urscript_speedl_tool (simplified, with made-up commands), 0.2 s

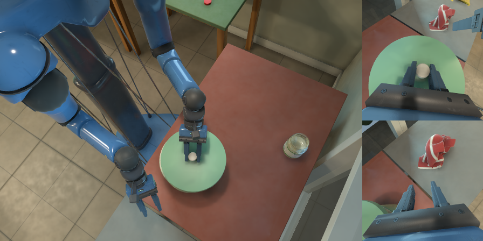R -202 1002 95, 23 75 -61, -94 0 -35, 42. L -57 996 274, -8 71 -70, -99 0 11, 32. Base. Camera 1163, -9 92 39, 100 10 0

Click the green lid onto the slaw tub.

right: speedl(in_tool([0.000, 0.000, 0.000, 0.00, 0.00, 0.00]), a=5)
right: rq_move(142)
left: speedl(in_tool([-0.067, 0.073, 0.019, 0.00, 0.00, 0.00]), a=5)
left: rq_move(255)
set_base([0.000, 0.000, 0.00])
